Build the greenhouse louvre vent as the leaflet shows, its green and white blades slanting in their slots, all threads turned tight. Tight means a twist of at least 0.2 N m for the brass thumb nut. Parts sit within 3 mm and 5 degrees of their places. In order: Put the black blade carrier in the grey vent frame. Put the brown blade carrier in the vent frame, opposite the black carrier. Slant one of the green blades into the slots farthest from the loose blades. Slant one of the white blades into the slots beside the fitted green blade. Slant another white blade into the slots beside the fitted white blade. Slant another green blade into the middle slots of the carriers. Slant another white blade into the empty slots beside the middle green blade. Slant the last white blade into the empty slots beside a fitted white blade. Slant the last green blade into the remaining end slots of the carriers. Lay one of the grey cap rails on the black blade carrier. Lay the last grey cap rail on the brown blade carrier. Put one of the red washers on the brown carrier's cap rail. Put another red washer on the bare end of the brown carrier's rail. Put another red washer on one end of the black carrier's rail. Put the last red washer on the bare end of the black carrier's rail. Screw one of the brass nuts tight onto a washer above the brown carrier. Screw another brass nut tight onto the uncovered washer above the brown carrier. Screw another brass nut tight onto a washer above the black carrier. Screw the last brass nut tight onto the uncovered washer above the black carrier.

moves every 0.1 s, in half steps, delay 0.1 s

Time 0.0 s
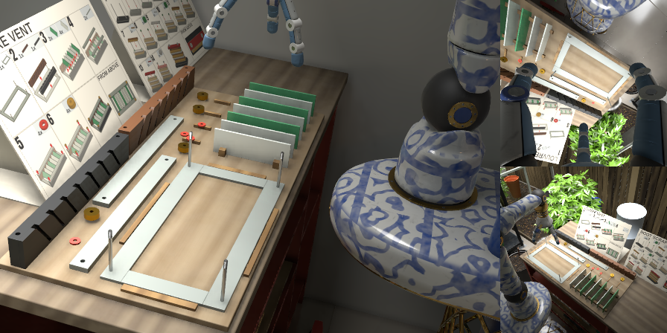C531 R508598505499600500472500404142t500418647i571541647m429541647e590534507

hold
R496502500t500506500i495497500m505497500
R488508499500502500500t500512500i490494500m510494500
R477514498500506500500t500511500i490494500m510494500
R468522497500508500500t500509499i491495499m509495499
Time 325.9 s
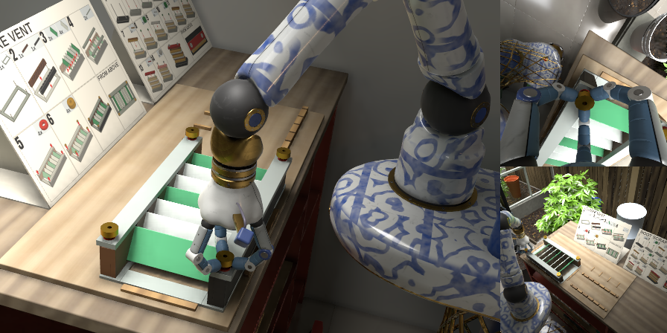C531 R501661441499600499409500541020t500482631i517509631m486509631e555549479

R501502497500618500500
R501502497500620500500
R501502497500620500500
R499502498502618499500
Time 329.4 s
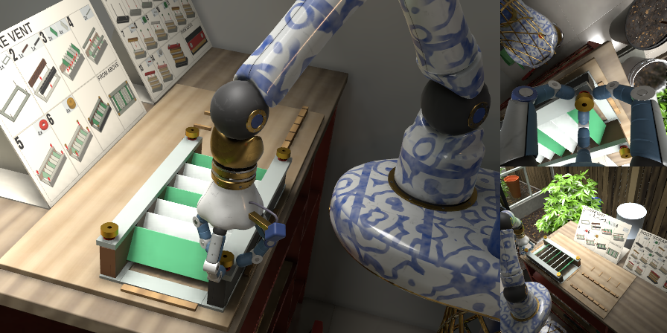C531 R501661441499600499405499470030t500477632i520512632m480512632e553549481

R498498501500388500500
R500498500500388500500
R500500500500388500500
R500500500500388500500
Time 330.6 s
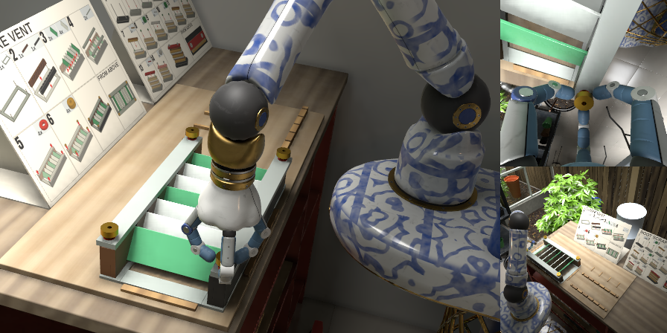C531 R500661440499600500593501463031t500477632i520512632m480512632e541553495

R502500499500390500500
R500500500500412500500
R500498500500436500500
R500500500500464500500
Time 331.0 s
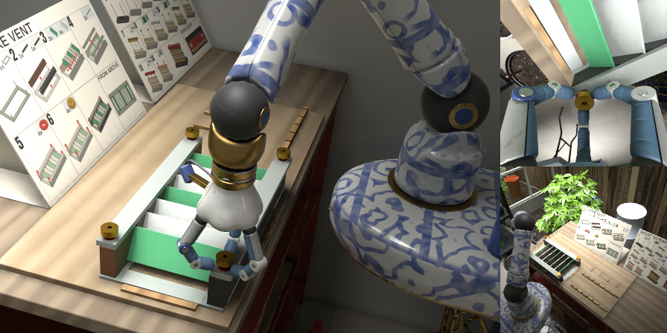C531 R500661440499600500595501532031t500477632i520512632m480512632e538556499

hold
hold
hold
R500500500500504500500t500505500i496497500m504498500
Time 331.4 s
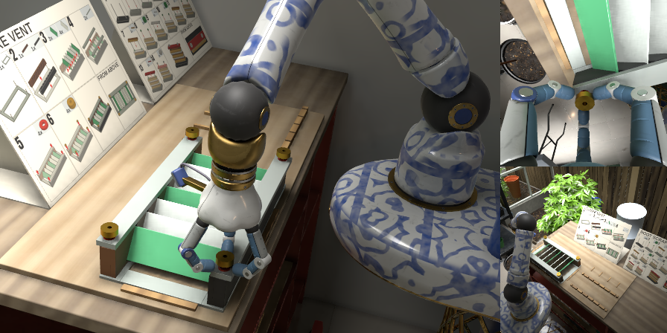C531 R500661440499600499591501542031t500477632i520512632m480512632e537557501

R501500502500510500500
R501500502500514500500m504498500
R500500500500518500500t500503500i501501500m504498500
R499500498500528500500t500498500m501499500
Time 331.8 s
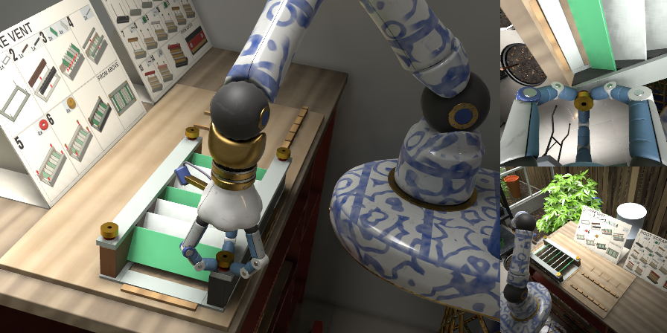C531 R500661440499600500594501535024t500481632i518510633m483510632e537556500

R500500500500540500500t500502498i494497497m504497497
R501500502500570500500t500505497i489494494m507495495
R499500503500600500500t500507496i488493493m510494493
R498498501500616500500t500508496i488494493m510494493
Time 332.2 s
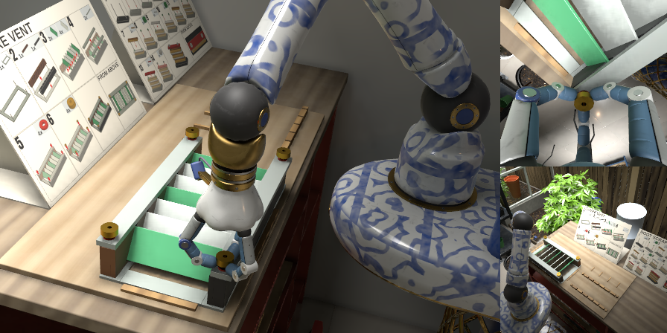C531 R500661440499600500600501495021t500481632i517509632m485509632e539555498

R498498501500618500500t500508495i488493492m512494492
R499498503500618500500m511494492
R501498502500618500500
R501498502500620500500
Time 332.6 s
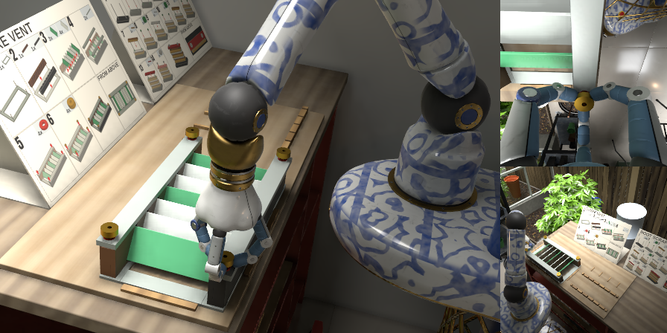C531 R500662440499600500561500421020t500482631i516509632m485509631e543552493

R501498502500618500500
R504498503500618500500
R504498503500618500500
R503498501500620500500
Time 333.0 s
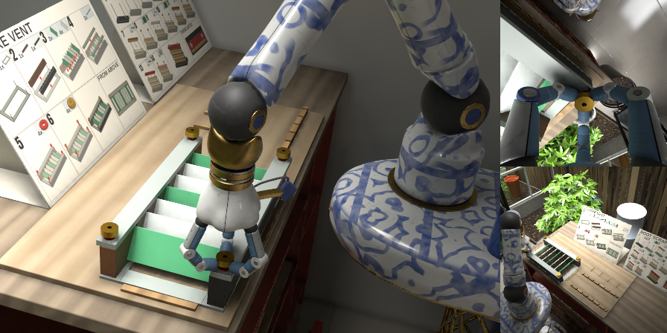C531 R500662441499600500480500402020t500482631i516509632m485509631e547551488

R503498501500620500500
R503498501500618500500
R503498501500618500500
R503498501500620500500
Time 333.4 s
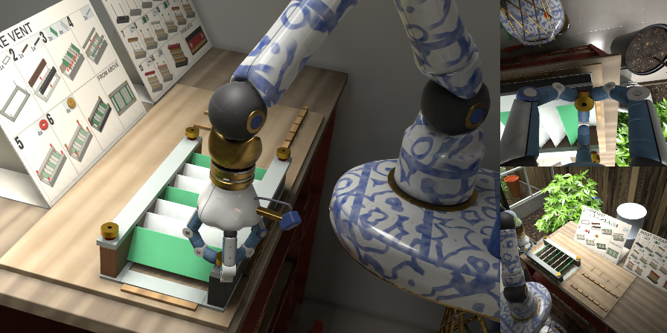C531 R500662441500600500413499451020t500482631i516509632m485509631e551550483

R502498499500620500500
R502498499500618500500
R502498499500618500500
R502498499501618502500
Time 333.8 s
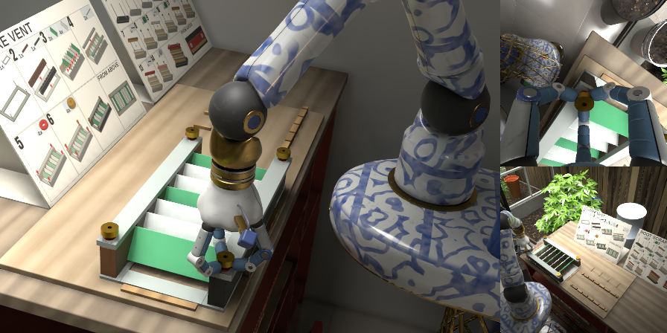C531 R501662441500600499407500536020t500482631i516509632m485509631e554550479

R501498497503618501500
R501498497500620500500
R501498497500620500500e521504470
R499498498500618500500
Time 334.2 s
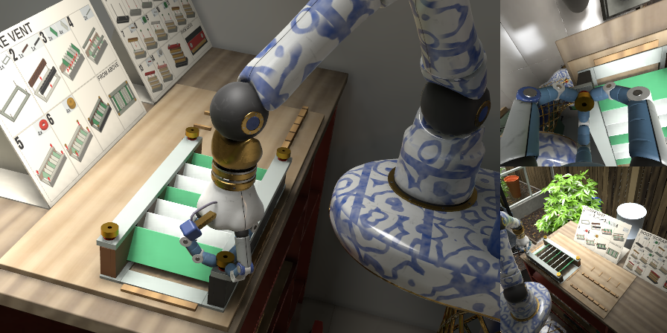C531 R501662441499600499466501594020t500482631i516509632m485509631e558550474

R499498498500618500500
R499498498500618500500
R499498498502616499500
R497498499502594499500
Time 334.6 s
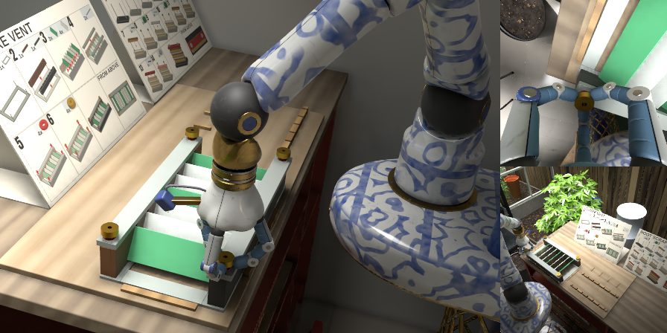C531 R501662440499600499549501587020t500482631i517509632m485509631e562551468

R498498501500568500500
R498498501500536500500
R500498500t500506497i489495493m508495495
Rt500505498i490495494m507495496
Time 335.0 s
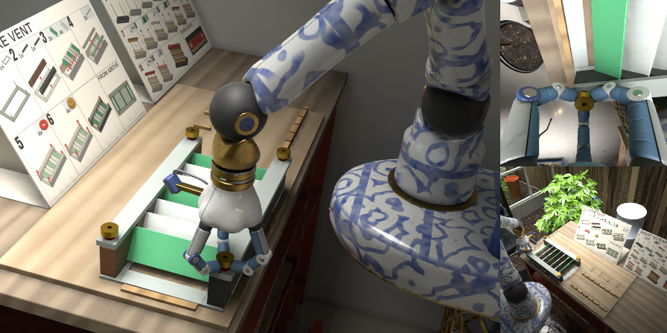C531 R501662440499600499581501559020t500482631i517509632m485509631e564552465

R500498500500500500500t500504498i491496495m507496496
hold
Rt500503498i493496496m506497497
R500498500500494500500t500501499i497499499m502499499
R500498500501486502500t500499500i501500500m499500500
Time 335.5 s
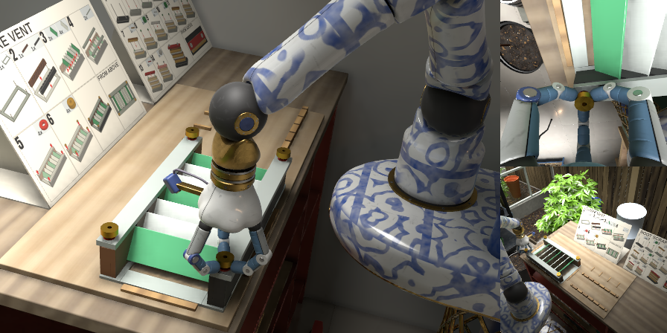C531 R501661440499600499581501559021t500482632i516510632m485509632e564552464

R500498500501476502500t500499500i501500500
R502500499500470500500t500498500i501500500m499501500
R500500500500460500500t500497500i502500499m498501499
R500500500500448500500i502501499m498502499
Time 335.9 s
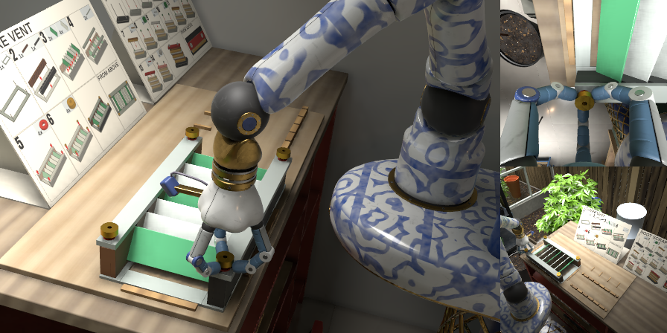C531 R501661440499600499571501571024t500480632i518511633m483509632e563552465

R501500502500424500500
R501500502500400500500i501500499m499501500
R501498502500388500500
R500498500500386500500t500499500i500499500m499501500
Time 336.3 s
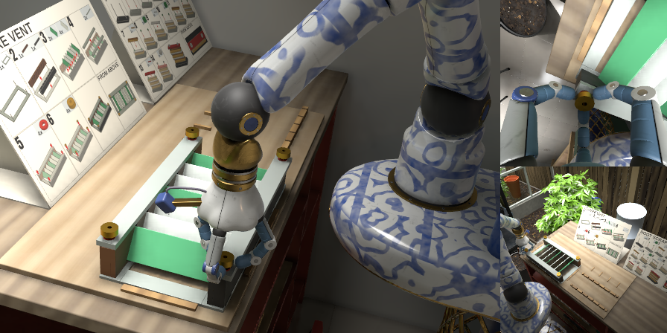C531 R501661440499600499525501597029t500478632i520512632m481511631e561551469

R501500502500386500500i500500501m499501501
R501500502500388500500t500499501
R501498502500388500500
R498498501500388500500
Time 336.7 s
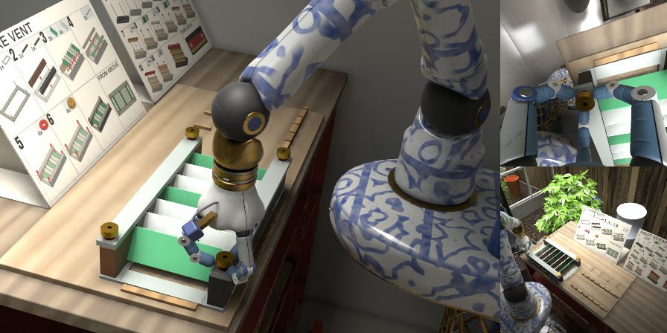C531 R501661441499600499445500584030t500477632i520512632m480511632e558550474

R498500501500386500500m499500500
R498500501500388500500
R501500502500388500500
R498498501500386500500
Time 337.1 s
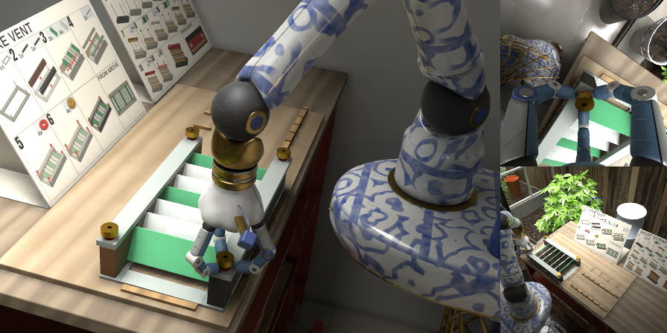C531 R501661441499600499402499517031t500476633i520512632m480512632e554549479

R498500501502386499500
R498500501502388499500
R500500500500386500500
R500498500499388498500
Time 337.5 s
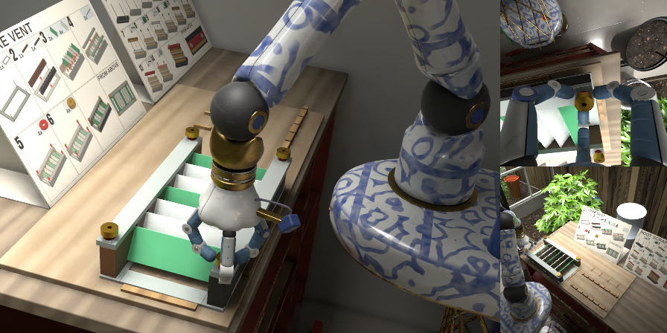C531 R500661441499600500421499439031t500476633i520512632m479512632e551550483

R500500500500388500500
R499500498500386500500
R499500498500388500500
R500500500500388500500
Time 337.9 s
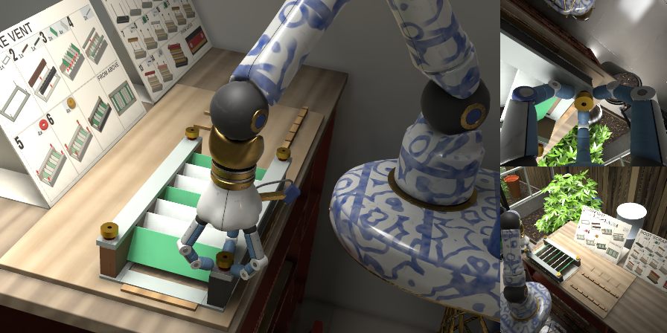C531 R500661441499600499491499400031t500476633i520512632m479512632e547551488

R500500500500388500500e485506516
R500500500502386499500
R501500497502388499500
R502500499500386500500
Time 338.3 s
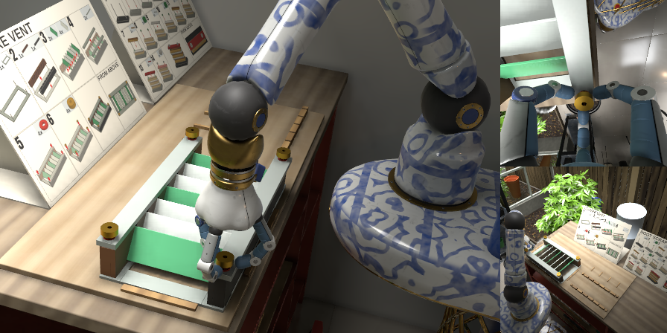C531 R500661440499600500566500425031t500476633i520512632m479512632e544552492

R502498499500386500500
R500498500500386500500
R500500500500388500500
R502500499500390500500
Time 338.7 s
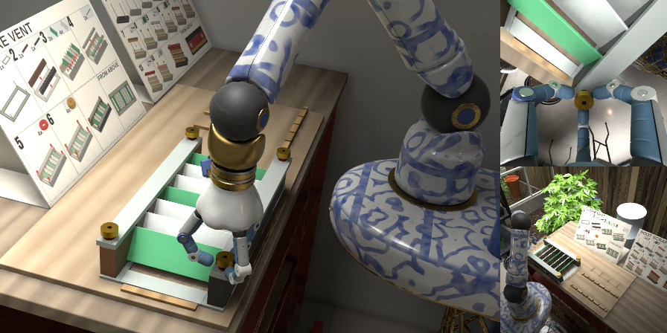C531 R500661440499600500600501498031t500476633i520512632m479512632e539555497

R502500499500410500500
R500500500500434500500
R501500502500464500500
hold
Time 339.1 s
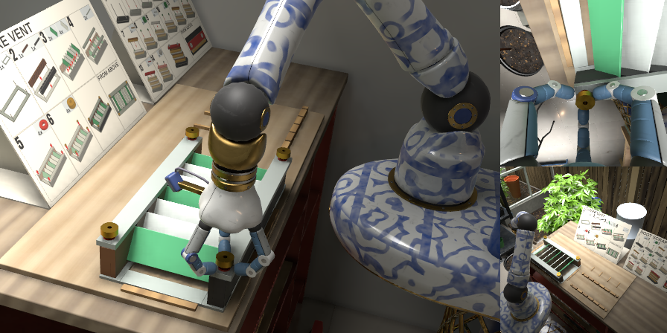C531 R500661440499600500580501560031t500476633i520512632m479512632e535558501

hold
hold
R500500500499504498500t500505500i496497500m504498500
R500500500499510498500
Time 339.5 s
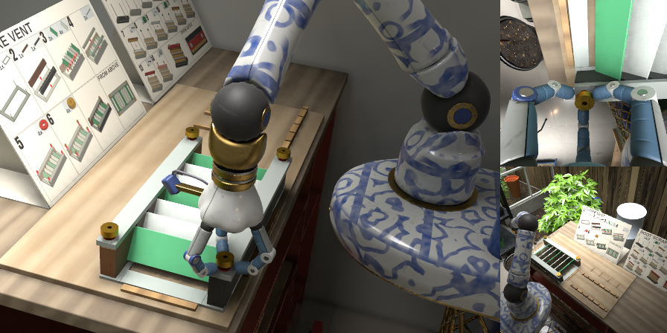C531 R500661440499600500577501564031t500476633i520512632m479512632e535558502

R500500500500514500500t500505500i496497500m504498500
R500500500500518500500t500504500i500501500m504498500
R500500500500526500500t500498500i501501500m504498500
R500500500500540500500m502499500
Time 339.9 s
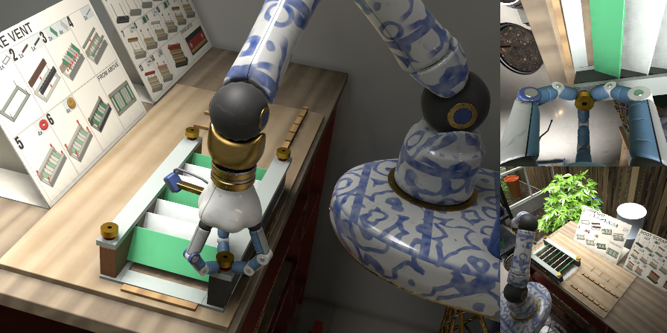C531 R500661440499600500583501556023t500481633i518510633m483510633e535557501

R501500502500570500500t500503497i493496496m504497497
R500500500500598500500t500508495i488494493m508495493
R498500501500612500500t500512493i485492490m512492490
R498498501500614500500t500510494i486493491
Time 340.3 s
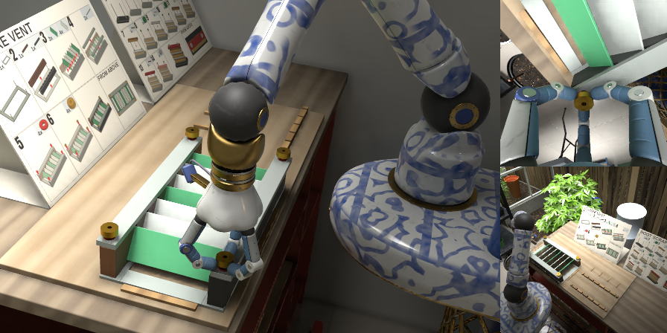C531 R500662440499600500599501511022t500481632i517509632m485509632e538555498

R500498500500614500500
R500498500500614500500t500509495m512492492
R500498500500614500500i487494492
R501498502500616500500
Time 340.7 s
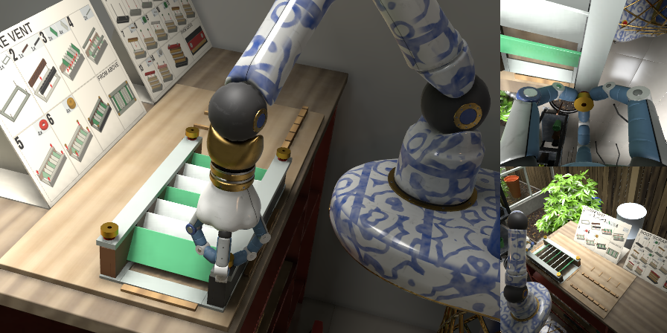C531 R500662441499600499575500434020t500482632i517509632m486509631e543553493

R501498502500616500500
R501498502502616499500
R501498502502616499500
R501498502500616500500
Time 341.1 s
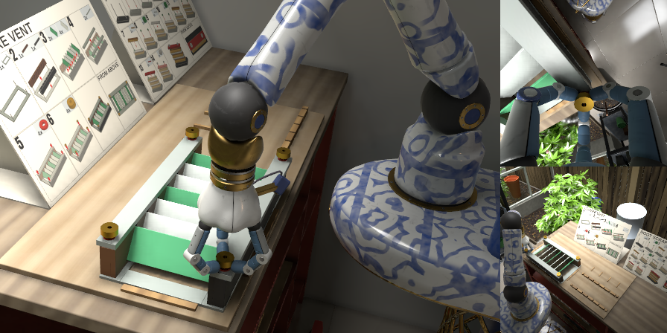C531 R500662441499600500501500400020t500482632i517509632m485509632e547551488

R501498502500616500500
R503500501500616500500
R503498501500616500500
R503498501500614500500
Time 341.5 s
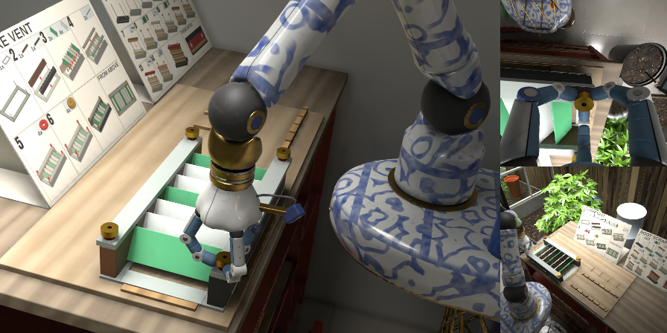C531 R500662441500600500426499433020t500482632i517509632m485509632e550550483

R503500501500614500500
R503498501500614500500i486495492
R503498501500616500500
R502500499500616500500
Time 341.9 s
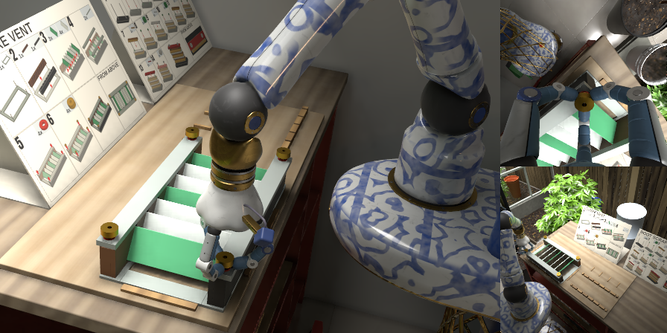C531 R501662441500600499401500510020t500482632i517509632m486509632e554550479

R502500499500616500500
R502498499500616500500
R502500499500616500500
R502500499502616499500
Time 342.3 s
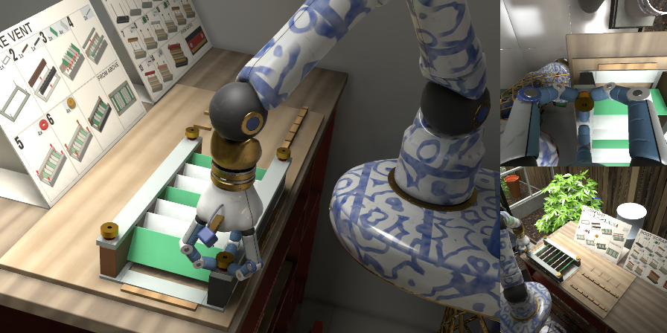C531 R501662441500600499441501581020t500482632i516510632m485509632e557550475

R502500499502616499500
R502500499500616500500
R500500500500614500500e521506470
R500500500502612499500
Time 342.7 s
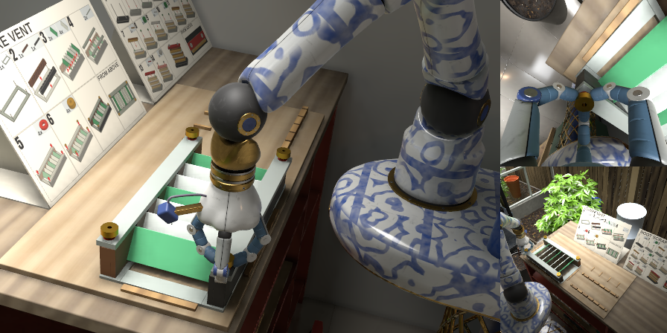C531 R500662440500600499521501598020t500482632i516510632m485509632e560551470

R502500499502594499500
R502500499500568500500
R502500499501536502500
hold
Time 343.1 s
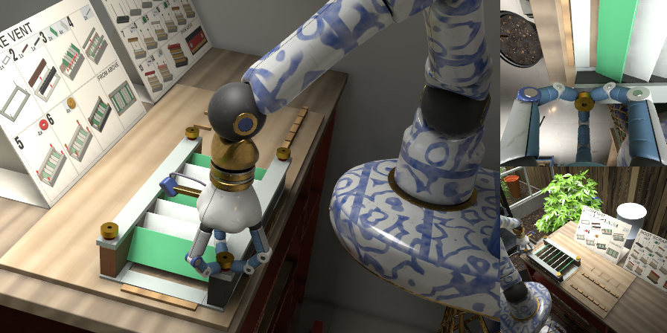C531 R500662440500600499577501563020t500482632i516510632m485509632e563552464

hold
hold
R502498499500494500500t500504497i493497496m506496496
R502498499500486500500t500500501i499500500m501500500
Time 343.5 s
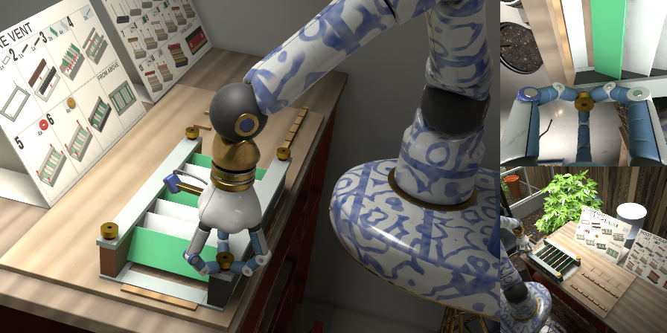C531 R500662440499600499581501559020t500482632i516510632m485509632e564552464

R502498499500476500500t500499500i501500500m499500500
R502498499500468500500t500499500i501500500m499501500
R502500499500458500500t500498499i501500499m498501499
R500500500500446500500t500497499i502501499m498502499
